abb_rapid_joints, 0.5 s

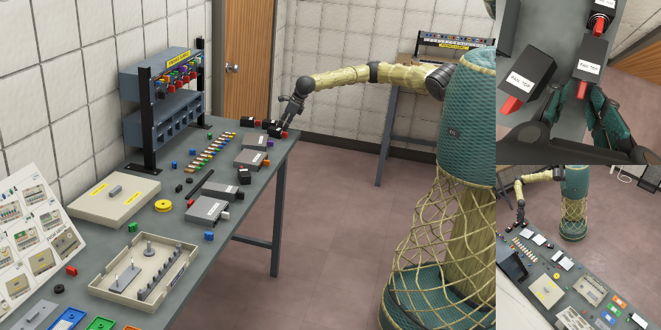R joints 148 104 30 116 -121 -81 59, 573 -672 908, 29 -25 -93, -63 -77 1, 38. Torso joints 670. Base. Camera 1630 1303 1851, -36 -81 -46, -92 39 4
MoveAbsJ [148.2,104.1,29.6,115.7,-121.3,-81.1,58.6], vmax, fine, tool0;
g_MoveTo 38.3;
Set_torso [670.2];
Set_base [0.0,0.0,0.0];

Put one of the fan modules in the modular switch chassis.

MoveAbsJ [148.2,104.0,29.6,115.8,-121.2,-81.2,58.7], vmax, fine, tool0;
g_MoveTo 0.3;
